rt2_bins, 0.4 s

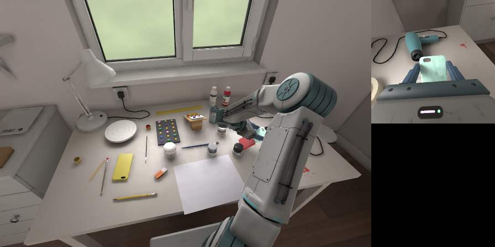R 487 -330 844, -10 -87 -49, -99 11 1, 69. Base. Head -11 42. Camera 5 134 1421, 72 -14 -67, -20 -98 0

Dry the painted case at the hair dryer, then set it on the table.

0 134 128 128 128 128 142 104 128 128 128 128 128
